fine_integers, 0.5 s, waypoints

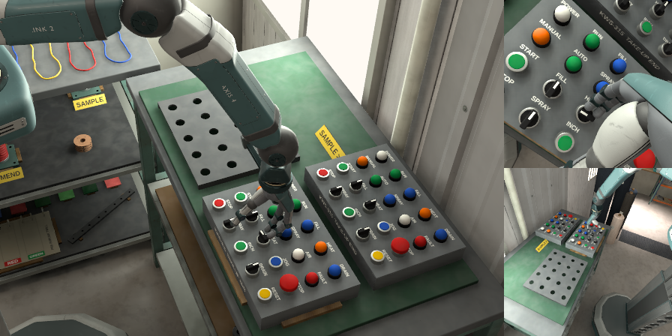R 454 -321 123, -58 17 -80, 76 -22 -61, 79, tips 15 0 125, 21 94 126, 4 94 125. Camera -113 -1072 1276, 41 56 -72, 82 -58 2
45446,-32148,12288,-20566,-15421,5181,7944,1492,-22,12484,2120,9414,12568,401,9430,12525

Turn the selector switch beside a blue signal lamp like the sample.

46494,-31004,12280,-23991,-7280,2457,7949,1485,-22,12481,2114,9446,12554,404,9433,12528
